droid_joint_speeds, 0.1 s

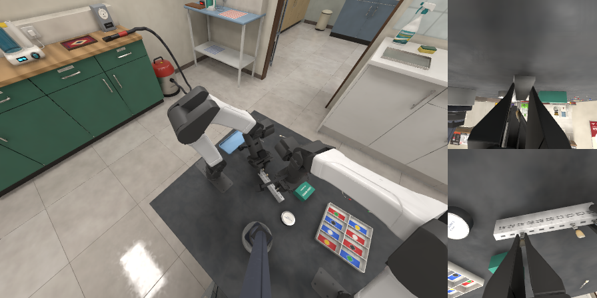R joints 67 24 90 65 99 83, 186 51 52, 14 -5 -99, 27 96 -1, 7. L joints 16 -17 148 43 43 -89, 219 154 23, -13 -73 -68, 95 -27 11, 23. Camera -110 52 634, 39 41 -82, 72 -69 0

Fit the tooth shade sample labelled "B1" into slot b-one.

[0.00, 0.00, -0.12, 0.15, 0.00, 0.00, 0.97, 0.00, 0.00, 0.00, 0.00, 0.00, 0.00, 0.83]
